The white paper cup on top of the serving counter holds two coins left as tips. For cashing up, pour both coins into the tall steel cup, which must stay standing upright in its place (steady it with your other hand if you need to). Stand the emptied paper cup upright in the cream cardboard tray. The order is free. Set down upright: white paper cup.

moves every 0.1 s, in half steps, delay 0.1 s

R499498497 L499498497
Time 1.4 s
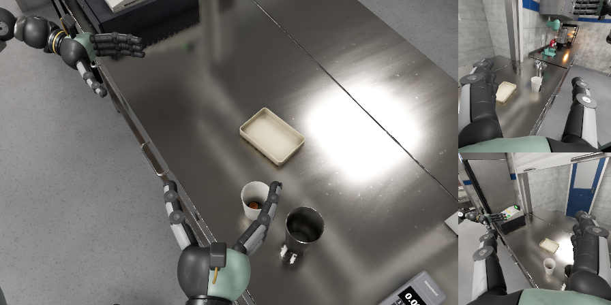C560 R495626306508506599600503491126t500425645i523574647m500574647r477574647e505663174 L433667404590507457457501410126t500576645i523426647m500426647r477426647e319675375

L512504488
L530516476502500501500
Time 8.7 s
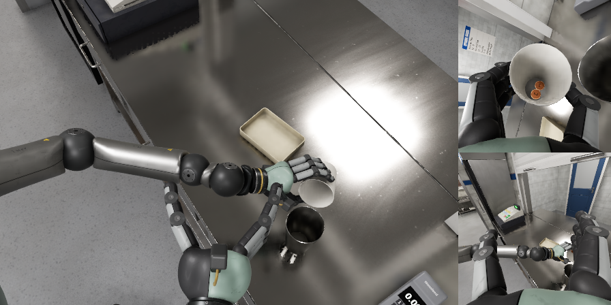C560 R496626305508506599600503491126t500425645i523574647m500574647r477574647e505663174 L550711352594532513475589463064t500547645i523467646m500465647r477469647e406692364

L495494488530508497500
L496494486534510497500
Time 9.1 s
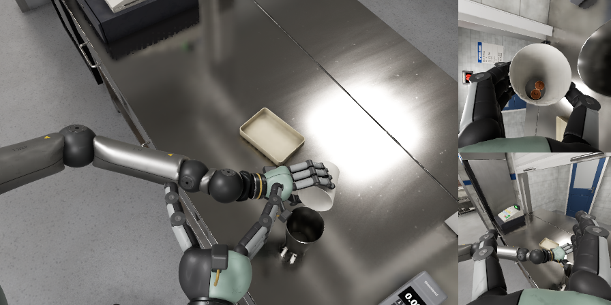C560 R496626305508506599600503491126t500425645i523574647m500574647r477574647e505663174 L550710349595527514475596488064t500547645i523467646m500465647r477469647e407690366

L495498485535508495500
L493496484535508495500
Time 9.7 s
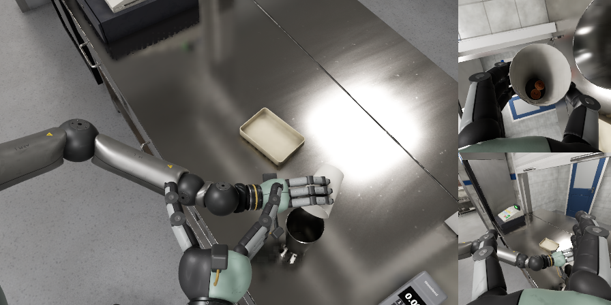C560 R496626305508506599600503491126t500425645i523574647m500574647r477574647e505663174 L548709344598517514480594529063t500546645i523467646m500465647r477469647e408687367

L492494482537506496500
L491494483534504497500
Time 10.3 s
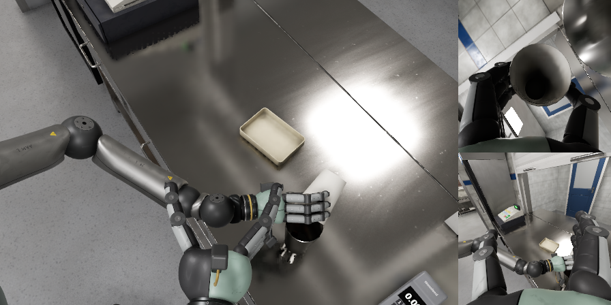C560 R496626305508506599600503491126t500425645i523574647m500574647r477574647e505663174 L546708339599508514485574565063t500546645i523467646m500465647r477469647e411684367

L488498484535502495500e516490496
L490498485533502496500
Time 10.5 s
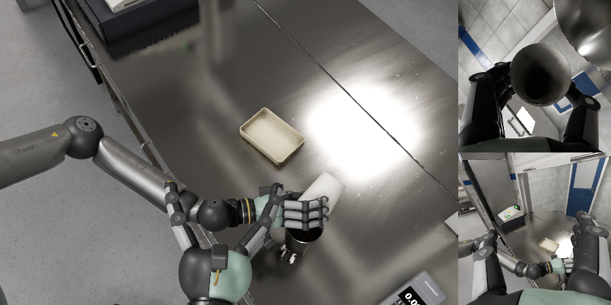C560 R496626305508506599600503491126t500425645i523574647m500574647r477574647e505663174 L545708337599504514487565575063t500546645i523467646m500465647r477469647e412683367

L491498488530500497500
L491500492524500498500
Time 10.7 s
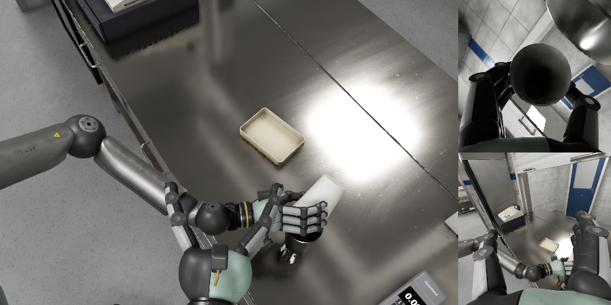C560 R496626305508506599600503491126t500425645i523574647m500574647r477574647e505663174 L545708335599501514487556582063t500546645i523467646m500465647r477469647e414683366

L493498496514500499500
hold
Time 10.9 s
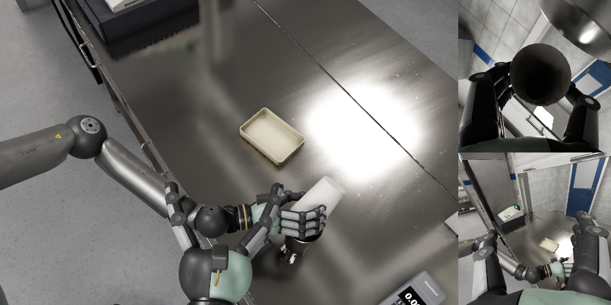C560 R496626305508506599600503491126t500425645i523574647m500574647r477574647e505663174 L544708335599500514488550586063t500546645i523467646m500465647r477469647e414682366

hold
hold
L493498519491500499500
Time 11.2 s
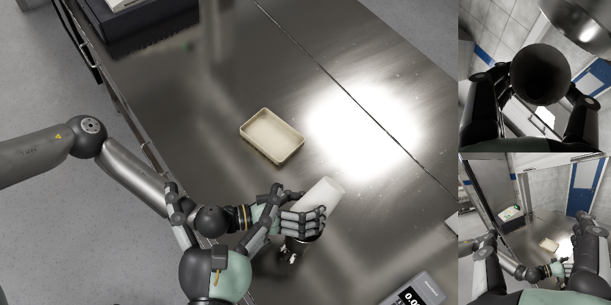C560 R496626305508506599600503491126t500425645i523574647m500574647r477574647e505663174 L544708335599500514488550586063t500546645i523467646m500465647r477469647e414682366

L490496538481498501500
L487494546471496502500
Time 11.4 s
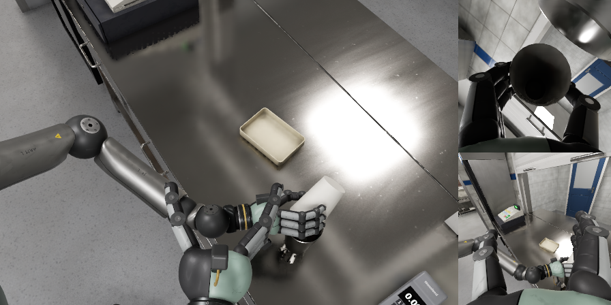C560 R496626305508506599600503491126t500425645i523574647m500574647r477574647e505663174 L544708338599501515487554583063t500546645i523467646m500465647r477469647e412683368

L486496543461496503500
L487500546454494503500e473498519
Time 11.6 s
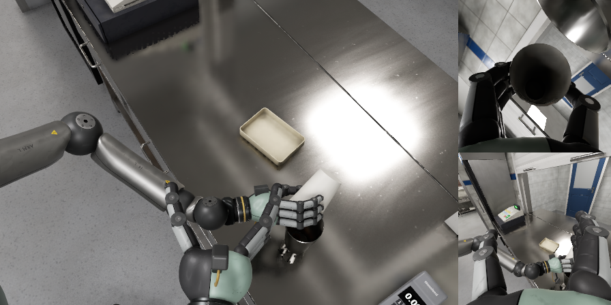C560 R496626305508506599600503491126t500425645i523574647m500574647r477574647e505663174 L543708342599504516485564576063t500546645i523467646m500465647r477469647e408683370

L489500547451494504500
L489500551450492503500
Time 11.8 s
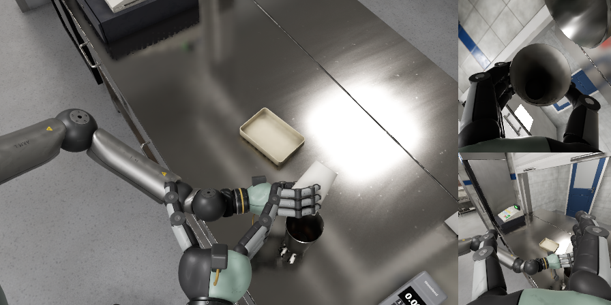C560 R495626306508506599600503491126t500425645i523574647m500574647r477574647e505663174 L542708347598508517483576562063t500546645i523467646m500465647r477469647e405683373

L486504552450490503500
L487506555450490503500
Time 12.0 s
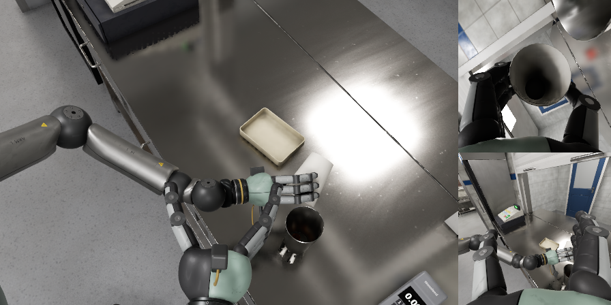C560 R496626305508506599600503491126t500425645i523574647m500574647r477574647e505663174 L540709355597514519480589541063t500546645i523467646m500465647r477469647e401684374

L487506555451488501500
L487510555451488501500
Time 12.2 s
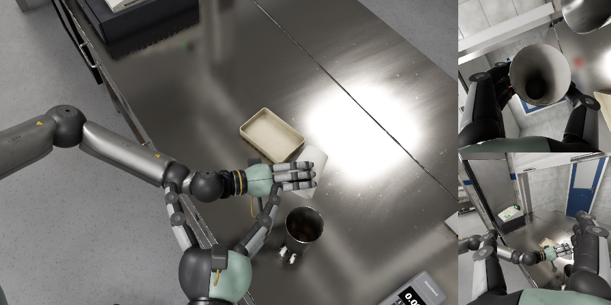C560 R496626305508506599600503491126t500425645i523574647m500574647r477574647e505663174 L540710359597517519478594528063t500546645i523467646m500465647r477469647e398685375

L487510555451486501500e480504507
L487510557451484501500e483502506
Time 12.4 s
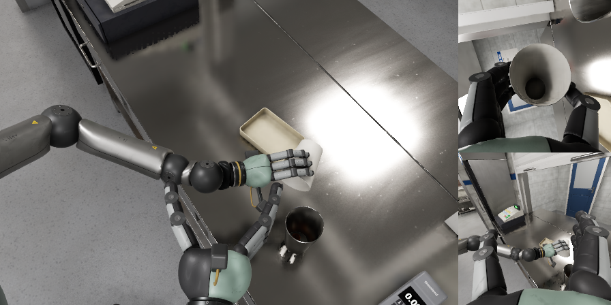C560 R496626306508506599600503491126t500425645i523574647m500574647r477574647e505663174 L538711365596521520477597508063t500546645i523467646m500465647r477469647e396685376

L487510557451484501500e486506504
L486514556451484501500e488508500
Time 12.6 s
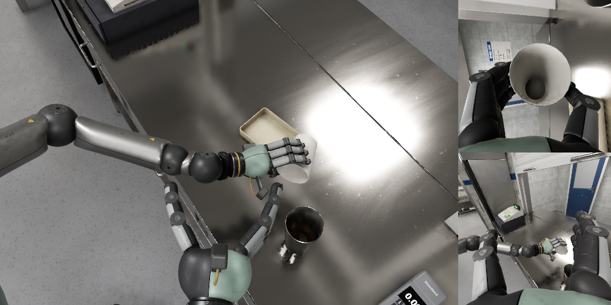C560 R496626306508506599600503491126t500425645i523574647m500574647r477574647e505663174 L537712372594526522477597488063t500546645i523467646m500465647r477469647e394686377

L486514556452482500500e492508498
L487514555452480500500e496508495
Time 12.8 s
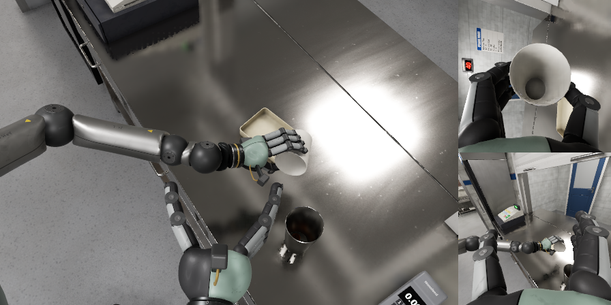C560 R496626306508506599600503491126t500425645i523574647m500574647r477574647e505663174 L536714378593530523478593469063t500546645i523467646m500465647r477469647e392687377

L487516555452480500500e499510495
L489516554452480500500e503508495
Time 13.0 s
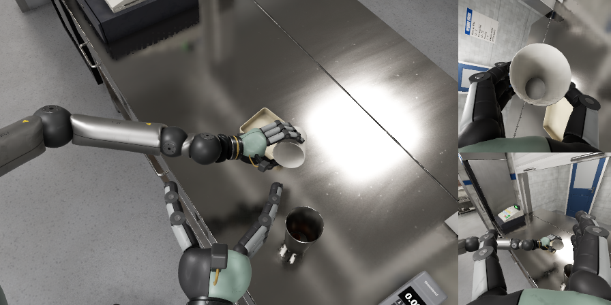C560 R495626306508506599600503491126t500425645i523574647m500574647r477574647e505663174 L535716385591534524481585451063t500546645i523467646m500466647r477469647e391688376

L489518551453478501500
L489518551454476499500
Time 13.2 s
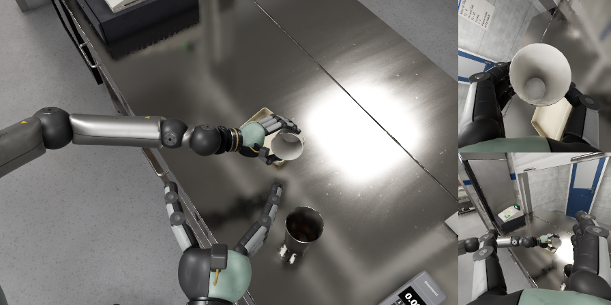C560 R495626306508506599600503491126t500425645i523574647m500574647r477574647e505663174 L534718391589538524486575435063t500546645i523467646m500466647r477469647e392689376

L488520549454476499500
L488520549454474499500
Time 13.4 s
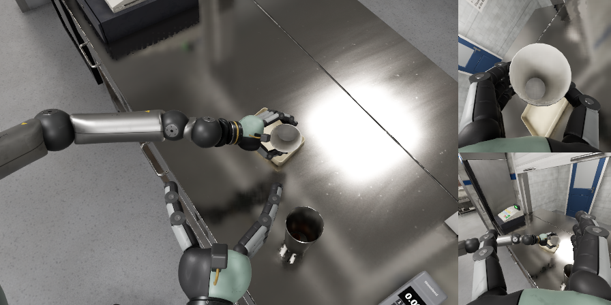C560 R496626306508507599600503491126t500425645i523574647m500574647r477574647e505663174 L533721396587542525492562422063t500546645i523467646m500466647r477469647e392690374

L490520545457474498500
L489522542457474498500
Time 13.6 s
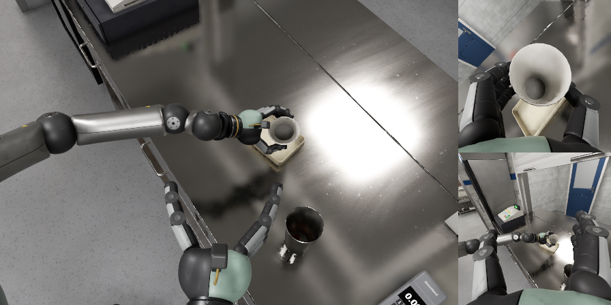C560 R495626306508506599600503491126t500425645i523574647m500574647r477574647e505663174 L532723402585546526501548412063t500546645i523467646m500465647r477469647e394691373

L490522541457472498500
L491522539459472499500i500502500r500503499e528496488
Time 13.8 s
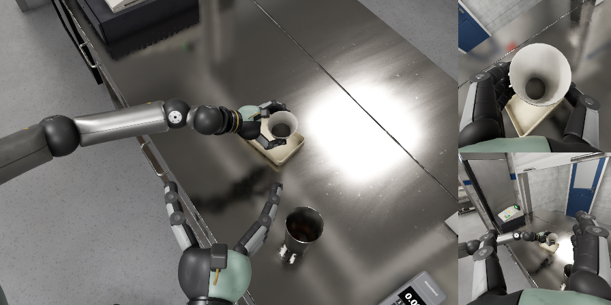C560 R495626306508506599600503491126t500425645i523574647m500574647r477574647e505663174 L531726406583550526510532406063t500546645i523467646m500465647r477469647e395692372

L491524536459472499500e529494489
L490526538464474498500e529494489
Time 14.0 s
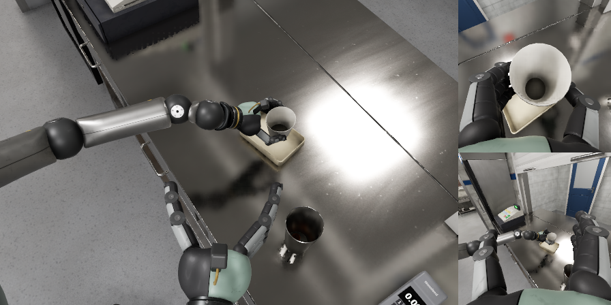C560 R495626306508506599600503491126t500425645i523574647m500574647r477574647e505663174 L530729411580554527521517404063t500546645i523467646m500466647r477469646e398692371

L491534536473478498500
L492534530485488498500
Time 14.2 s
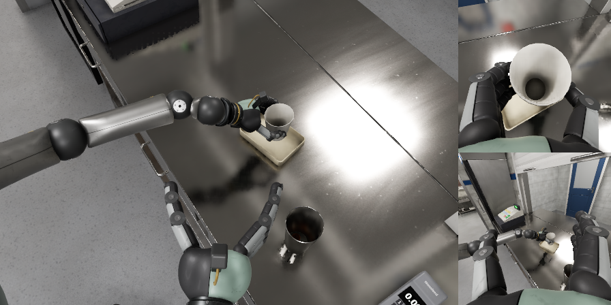C560 R496626306508506599600503491126t500425645i523574647m500574647r477574647e505663174 L529733415578556527530504405063t500546645i523467646m500466647r477470646e400691369

L494532522
L495516513
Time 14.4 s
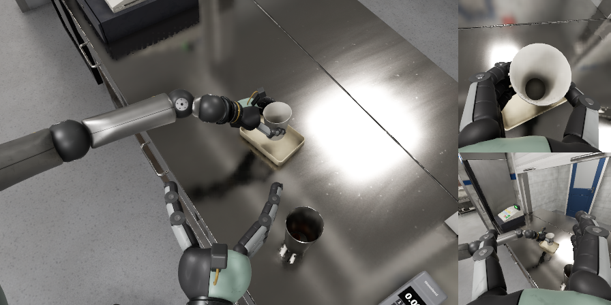C560 R496626306508506599600503491126t500425645i523574647m500574647r477574647e505663174 L528737418577557527533499406063t500546645i523467647m500466647r477470646e402691369

L495504504502500501500
L497498498
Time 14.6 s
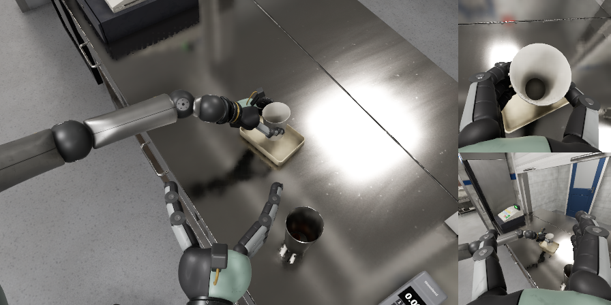C560 R496626306508507599600503491126t500425645i523574647m500574647r477574647e505663174 L528738419578557527533499406063t500546645i523467647m500466647r477470646e402691369

hold
hold
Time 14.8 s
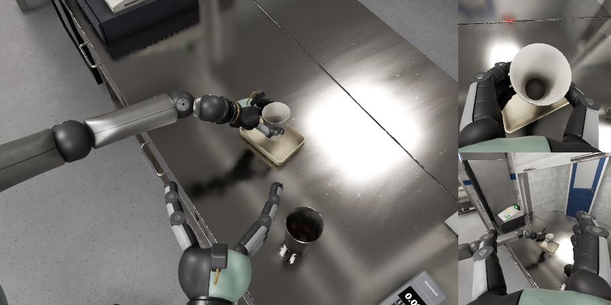C560 R495626306508506599600503491126t500425645i523574647m500574647r477574647e505663174 L528738419577558527533500406063t500546645i523467647m500466647r477470646e402691369

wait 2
L497498498
hold
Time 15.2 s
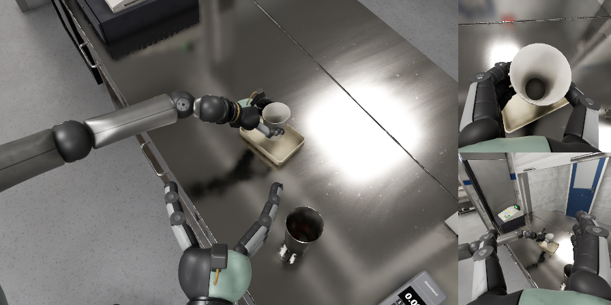C560 R496626306508507599600503491126t500425645i523574647m500574647r477574647e505663174 L528739419577558527533500406063t500546645i523467647m500466647r477470646e402691369

hold
hold
L497510498
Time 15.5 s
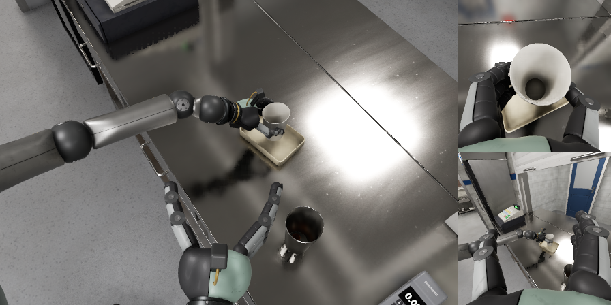C560 R495626306508506599600503491126t500425645i523574647m500574647r477574647e505663174 L528739419577558527533500406063t500546645i523467647m500466647r477470646e402691369

L497522498
L498526496
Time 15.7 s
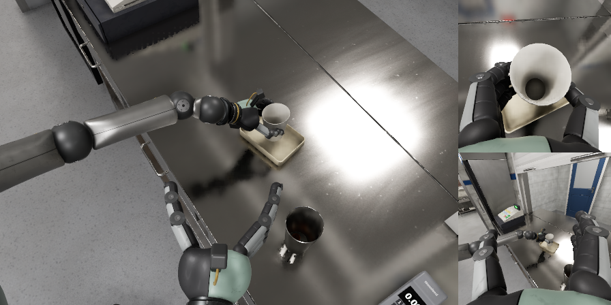C560 R495626306508506599600503491126t500425645i523574647m500574647r477574647e505663174 L528741419577558527533500406063t500546645i523467647m500466647r477470646e403692368

L498520499
L496516500
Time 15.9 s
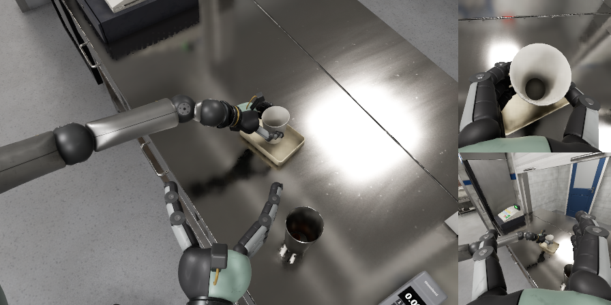C560 R496626306508507599600503491126t500425645i523574647m500574647r477574647e505663174 L528744419577558527533500406063t500546645i523467647m500466647r477470646e403692367

L497512498r500501500
L497512498
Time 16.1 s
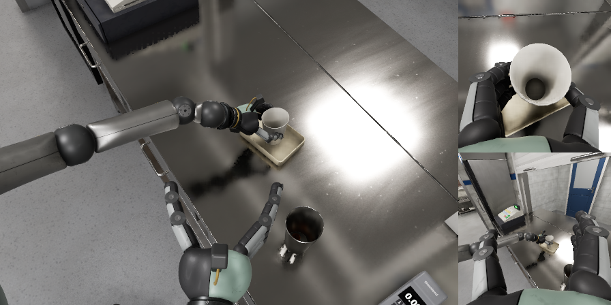C560 R496626306508506599600503491126t500425645i523574647m500574647r477574647e505663174 L528746419577558527533500406063t500546645i523467647m500466647r477470646e404692366

L498506499
L497502498
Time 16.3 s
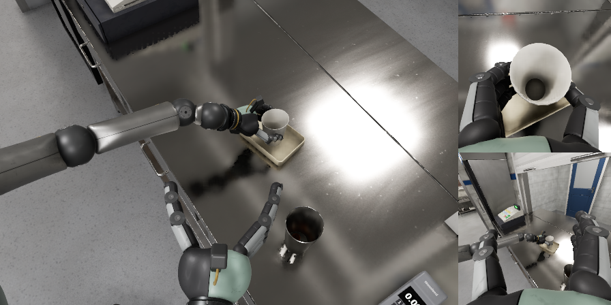C560 R495626306508506599600503491126t500425645i523574647m500574647r477574647e505663174 L528746419577557527533500406063t500546645i523467647m500466647r477470646e404692366

hold
hold
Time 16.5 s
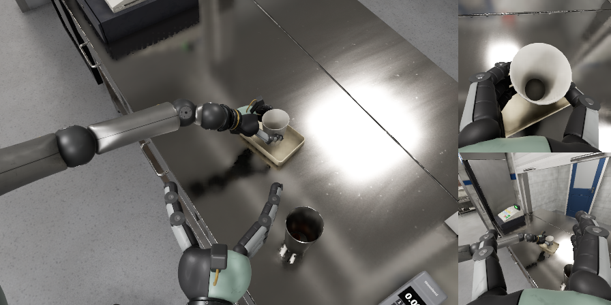C560 R495626306508506599600503491126t500425645i523574647m500574647r477574647e505663174 L528747419577557527533500406063t500546645i523467647m500466647r477469646e404692366

hold
Lt500498500m500501500
Lt500501500i500500501m500499500r500500501
Li500499500r500499500
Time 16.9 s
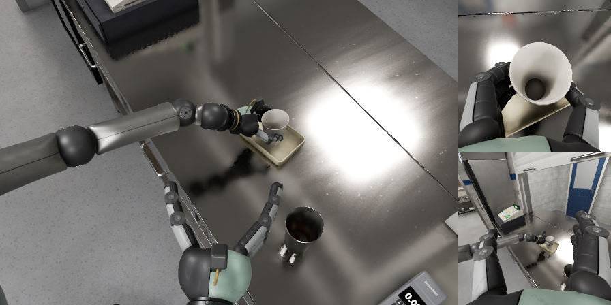C560 R496626306508506599600503491126t500425645i523574647m500574647r477574647e505663174 L528747419577558527533500406063t500546645i523467647m500466647r477469646e404692366

Lt500501500i500499500m500499500r500499500
L497498498t500501500i500498499m500498500r500499499
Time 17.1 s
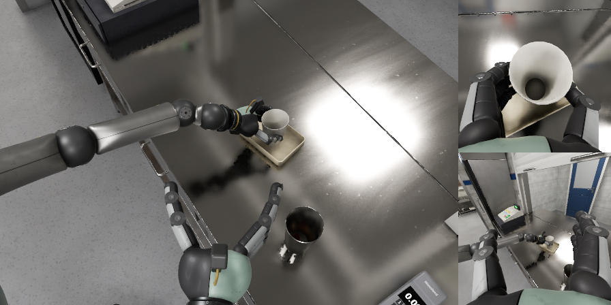C560 R496626306508506599600503491126t500425645i523574647m500574647r477574647e505663174 L528747419577558527533500406065t500548645i523466647m500465647r477468647e404692366

L497496498t500502500r500498500
Lt500505500i500495500m500495500r500495500
Lt500510500i500488500m500488500r500488500
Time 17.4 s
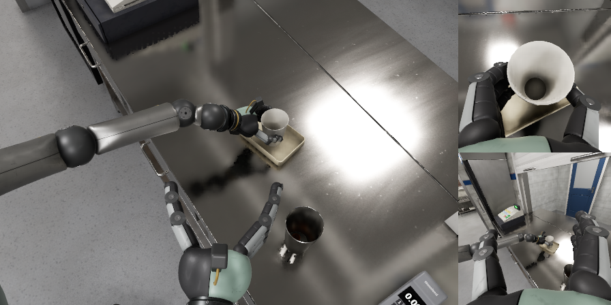C560 R496626306508506599600503491126t500425645i523574647m500574647r477574647e505663174 L528747419577558527533500406067t500549645i523465646m500464647r477467646e404693366

L497494498t500511500i500484500m500485500r500482500
L495494497t500513500i500483500m500485500r500481500
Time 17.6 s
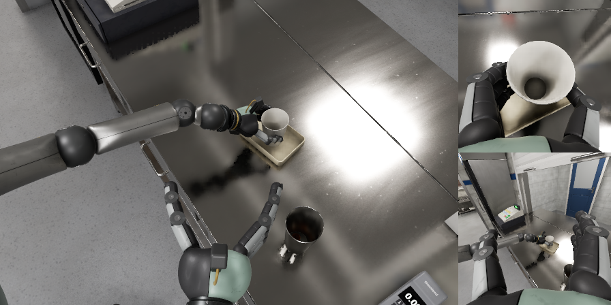C560 R495626306508506599600503491126t500425645i523574647m500574647r477574647e505663174 L528747419577558527533500406078t500553645i523459647m500457647r477461647e404693366

L490492497t500511500i500485500m500486500r500483500
L487488495t500508500i500487500m500487500r500486500
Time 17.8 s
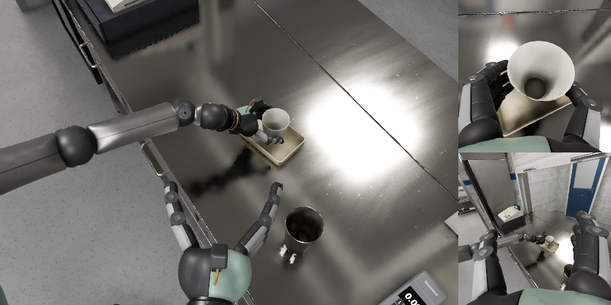C560 R496626306508506599600503491126t500425645i523574647m500574647r477574647e505663174 L528747419577558527533500406094t500560645i523448647m500448647r477449647e403693366

L479484492t500509500i500488500m500488500r500487500
L473482491t500510500i500489500m500489500r500488500
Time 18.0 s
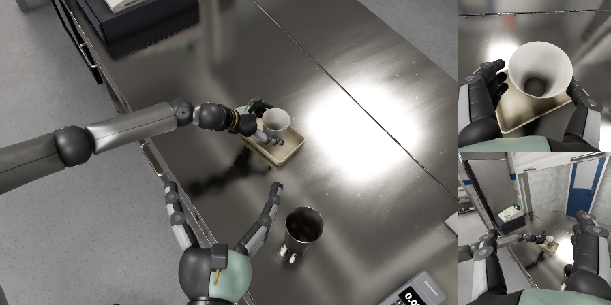C560 R496626306508506599600503491126t500425645i523574647m500574647r477574647e505663174 L526745418577558527533500406107t500565645i523440647m500440647r477441647e400694367

L467472490t500509500i500489500m500489500r500489500
L457462486t500505500i500493500m500493500e453506521
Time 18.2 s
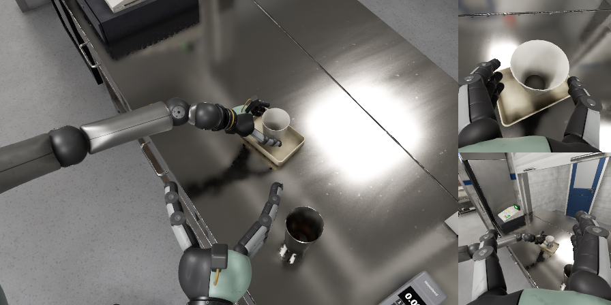C560 R496626306508506599600503491126t500425645i523574647m500574647r477574647e505663174 L523743417577558527533500406120t500571645i523433647m500433647r477433647e395696369

L450450482497502505500t500503500i500495500m500495500r500495500
L447442480494502510500
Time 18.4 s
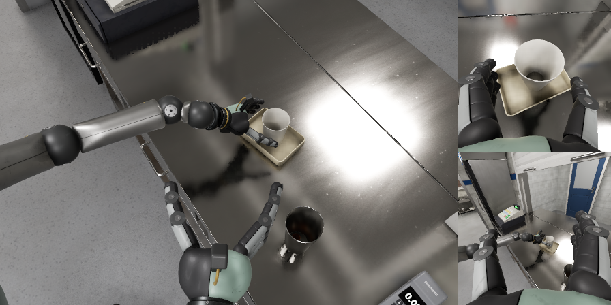C560 R496626306508506599600503491126t500425645i523574647m500574647r477574647e505663174 L518739416577558527533500406126t500574645i523428647m500428647r477428647e388696371

L450438482491500520500
L458440485489500531500
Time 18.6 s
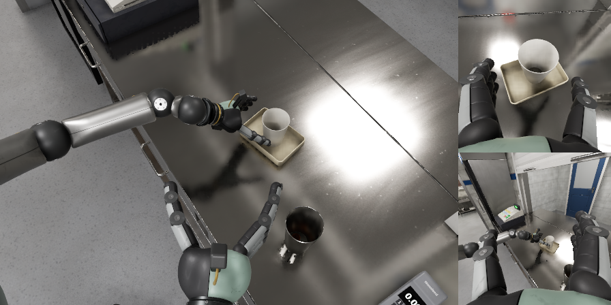C560 R495626306508506599600503491126t500425645i523574647m500574647r477574647e505663174 L512732413574563525533499406126t500575645i523426647m500426647r477426647e385694374

L468440488488500532500
L472444488489502531500
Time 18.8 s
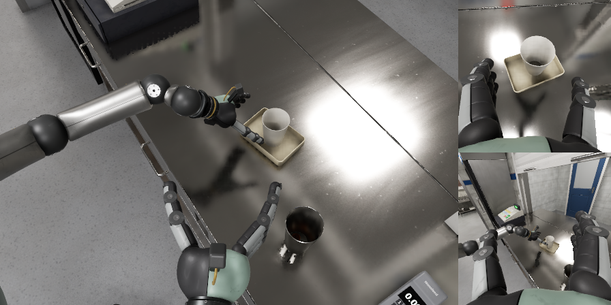C560 R495626306508506599600503491126t500425645i523574647m500574647r477574647e505663174 L508726412566572523533500406126t500576645i523426647m500426647r477426647e390690376

L475448488491502523500
L476448490494500515500
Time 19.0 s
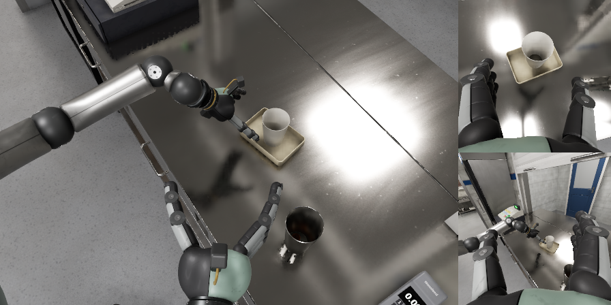C560 R496626306508507599600503491126t500425645i523574647m500574647r477574647e505663174 L505721411559578520533500406126t500576645i523426647m500426647r477426647e394685377

L482466494497500510500
hold
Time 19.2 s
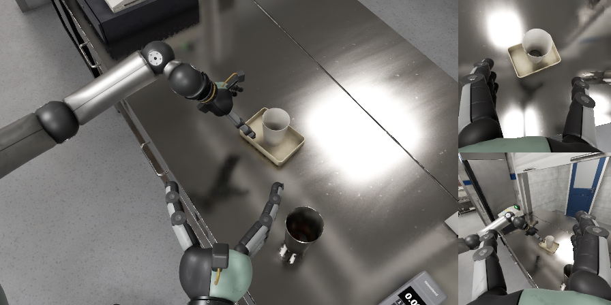C560 R496626306508506599600503491126t500425645i523574647m500574647r477574647e505663174 L503716410555581519533500406126t500576645i523426647m500426647r477426647e396682378

hold
hold
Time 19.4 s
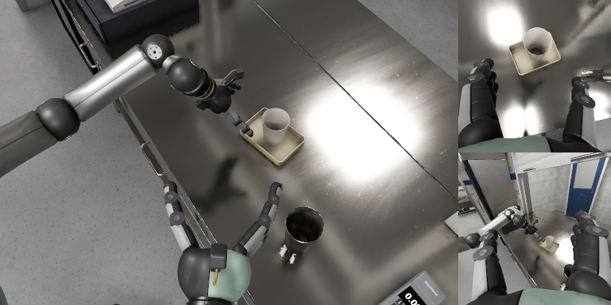C560 R495626306508506599600503491126t500425645i523574647m500574647r477574647e505663174 L502715410554582519533500406126t500576645i523426647m500426647r477426647e396682378

hold
hold
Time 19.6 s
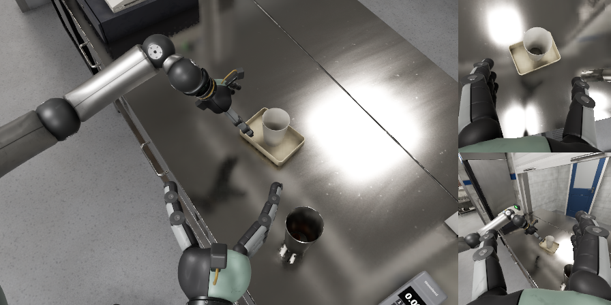C560 R496626306508507599600503491126t500425645i523574647m500574647r477574647e505663174 L502716410554582519533500406126t500576645i523426647m500426647r477426647e397682378

L498496496
L499496495
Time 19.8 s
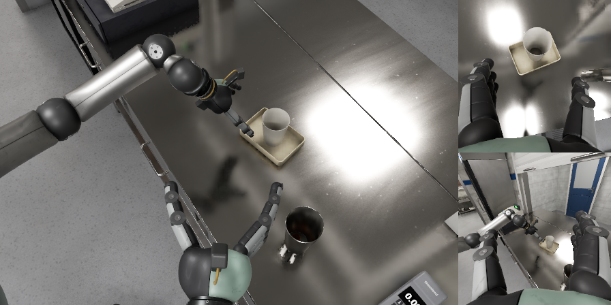C560 R495626306508506599600503491126t500425645i523574647m500574647r477574647e505663174 L502715410554582519533500406126t500576645i523426647m500426647r477426647e397682378

L499498497
hold
